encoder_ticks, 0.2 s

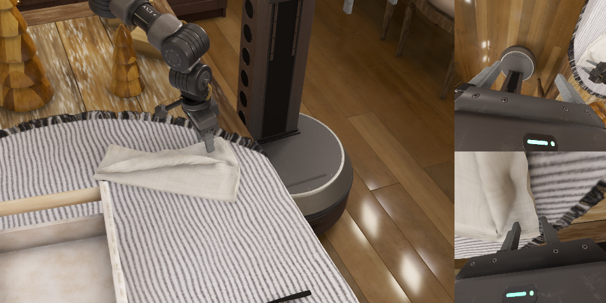R joints 83 74 -96 107 -73 4 29, 408 -469 26, -1 18 -98, -100 -5 0, 42. L joints 141 -15 -114 80 -60 55 -171, 448 -90 352, 0 0 -100, 0 -100 0, 110. Torso joints 655. Camera 1446 -900 1037, -66 31 -68, 40 92 3
2997,2894,954,3269,1216,2090,2382,42,3653,1881,756,2954,1369,2673,104,110,655

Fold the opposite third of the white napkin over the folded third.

2983,2890,950,3259,1230,2083,2374,42,3653,1880,755,2954,1369,2674,104,110,655
